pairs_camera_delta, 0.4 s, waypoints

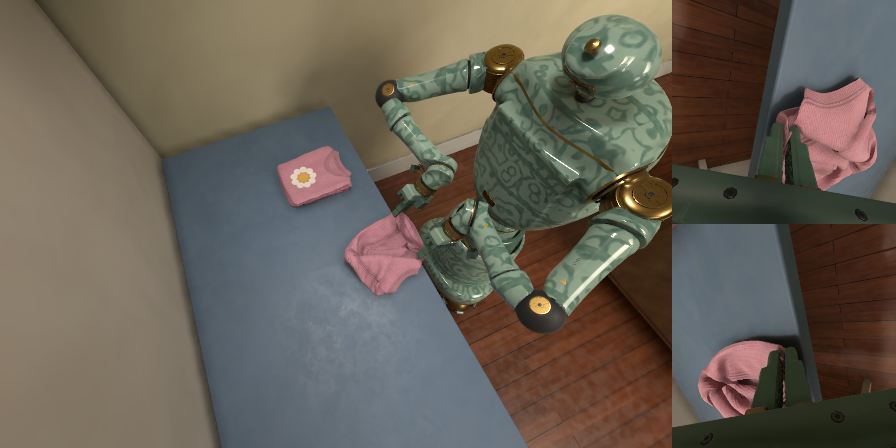R 207 -37 1064, -50 58 64, 78 -3 63, 5. L 273 96 994, -49 58 64, -78 4 -63, 5. Base. Camera 971, -2 -46 -89

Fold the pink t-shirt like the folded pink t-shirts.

R: position x=+0 y=+0 z=+0 rotation rx=+0.0 ry=-0.4 rz=+0.2 grip=+17 | L: position x=+0 y=+0 z=+0 rotation rx=-0.1 ry=-0.1 rz=+0.1 grip=-5 | base forward=+0 left=+0 turn_left=+0.0
